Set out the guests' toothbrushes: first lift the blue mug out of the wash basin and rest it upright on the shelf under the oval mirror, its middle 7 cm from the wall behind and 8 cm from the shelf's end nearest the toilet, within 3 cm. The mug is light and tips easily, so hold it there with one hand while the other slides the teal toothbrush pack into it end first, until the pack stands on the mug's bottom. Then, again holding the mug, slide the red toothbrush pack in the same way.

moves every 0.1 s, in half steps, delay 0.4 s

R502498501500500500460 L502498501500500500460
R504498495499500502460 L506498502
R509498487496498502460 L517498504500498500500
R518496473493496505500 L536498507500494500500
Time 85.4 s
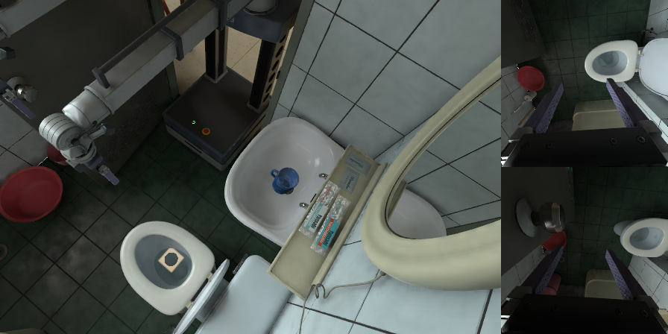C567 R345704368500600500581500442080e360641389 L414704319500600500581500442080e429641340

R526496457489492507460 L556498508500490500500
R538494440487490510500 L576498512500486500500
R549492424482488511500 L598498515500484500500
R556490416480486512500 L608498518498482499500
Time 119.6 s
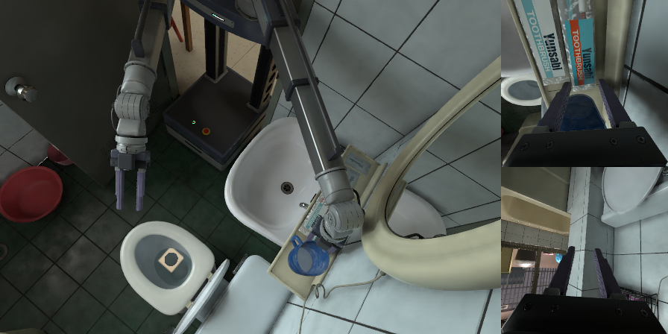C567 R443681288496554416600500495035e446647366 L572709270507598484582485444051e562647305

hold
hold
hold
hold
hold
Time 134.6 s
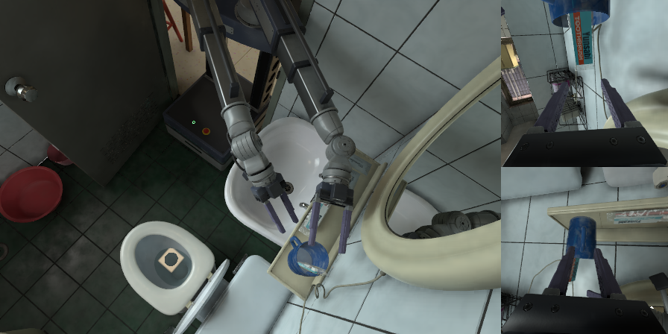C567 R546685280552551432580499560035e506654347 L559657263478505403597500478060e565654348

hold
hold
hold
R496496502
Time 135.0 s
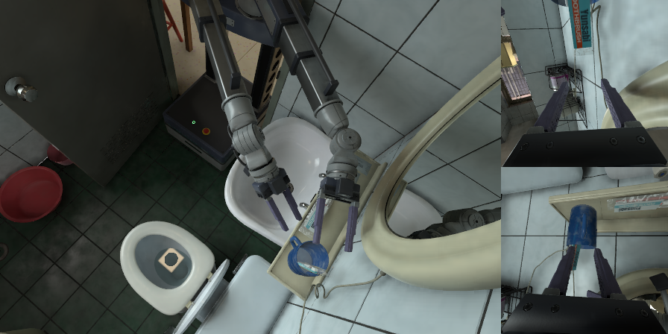C567 R546678280552551432580499560035e506646347 L559649263478505402598500478060e564646348

R487498500500502500500
R474498496502506501500 L499498502500500500503
R453500494502510501500 L499506507504500498500
R433502493502516501500 L501516514510500498500
R413504491503520503500 L502534525517502496500
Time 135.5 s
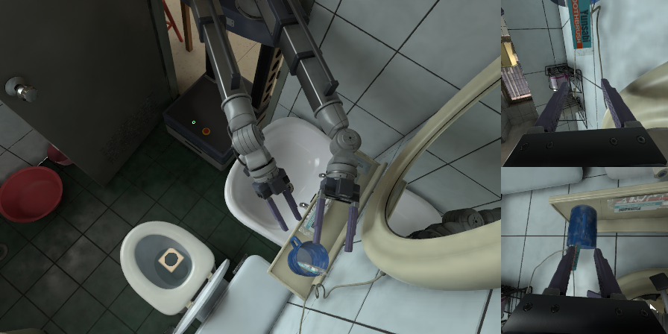C567 R546678280552551432580499560035e506646347 L559650263478505402598500478060e564646348

R400504491503524503500 L503554537526502494500
R394504491503524503500 L507574548536500491500
R395502494502524501500 L509586555542500491500
R393500496502526501500 L512592557546502489500
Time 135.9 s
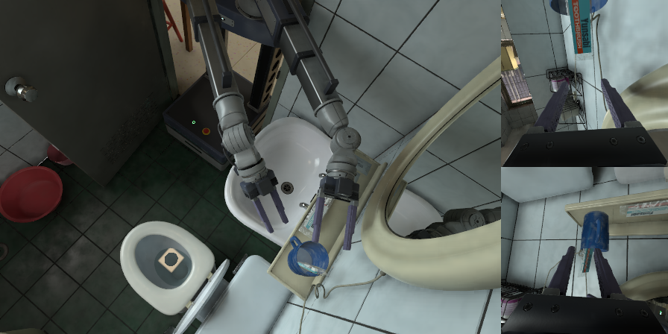C567 R535679278545553428585500553035e501646348 L559653265478510403598500478062e564646349

R392500497502526501500 L511592554547504488500
R393498499500526500500 L509586545544508485500
R397496501500524500500 L510580532544514482500
R408496503499522502500 L512574520542520481500
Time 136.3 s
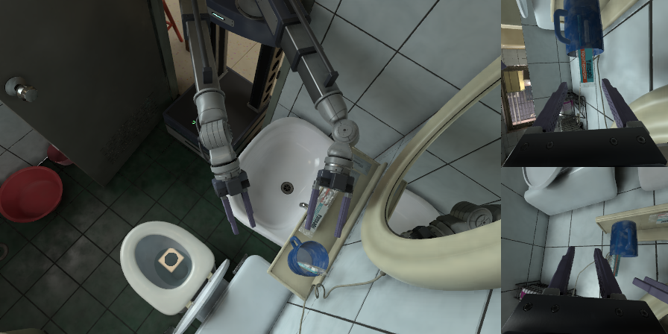C567 R513680276531555422593500537035e489646350 L561669275479536409597500477063e565646355

R425496505499518502500 L512564510540524481500
R449496504500512500500 L512558505538526480500
R469496502500508500500 L510552503537526481500
R484496500 L509540505533522483500
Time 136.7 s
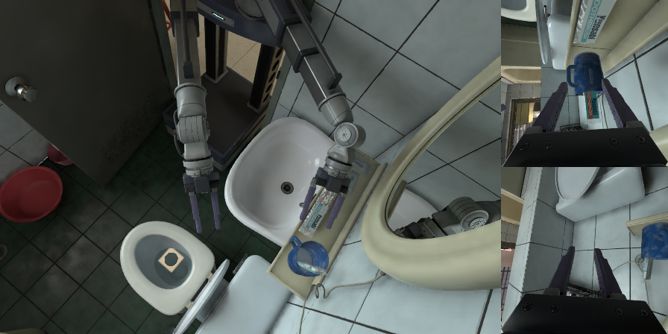C567 R490681276516555418598500520035e478646352 L563687283478565427595498470063e567646353

L507528504527518486500
L505518504519514490500
L503508503511508493500
L500502503
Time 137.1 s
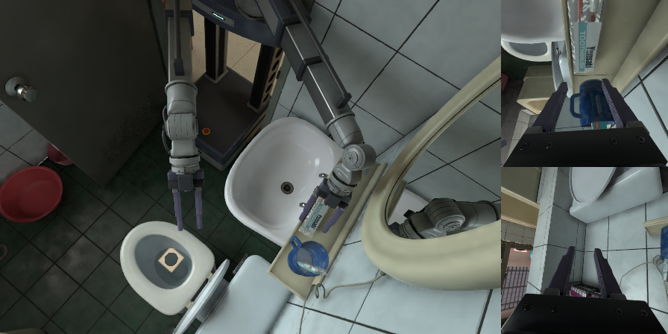C567 R481680276509555417599500511035e472646354 L566699284477585452587496452063e571646340

hold
hold
L499502502504500498500
L499508502510500495500
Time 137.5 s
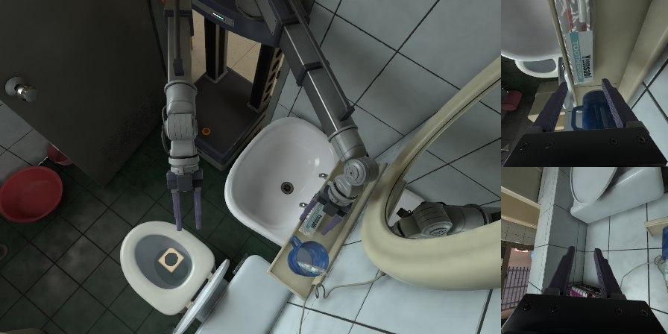C567 R481680276509555417599500511035e472646353 L567703284480591465583497444063e572646331

L497512500515500489500
R497496503 L497514500517500486500
L499512502520500486500
L500510500520500486500
